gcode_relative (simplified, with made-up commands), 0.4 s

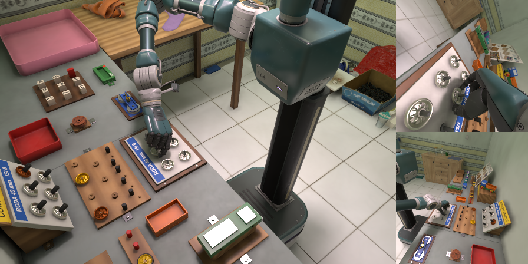R 448 -94 31, 38 6 -92, -9 100 2, 26, tips 15 18 125, 15 73 126, 6 45 63, -10 43 56, -22 42 51. Base. Camera 680 524 765, -37 -59 -71, -84 54 0

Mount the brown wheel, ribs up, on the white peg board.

G91 G1 X1.3 Y0.8 Z23.4 A0.0 B0.0 C0.0 S41.9
M100 (thumb) -0.1 -9.1 -0.2
M100 (index) 0.0 12.8 0.0
M100 (middle) 0.0 -0.5 9.9
M100 (ring) 0.4 -1.5 6.1
M100 (little) -0.1 -2.4 4.7
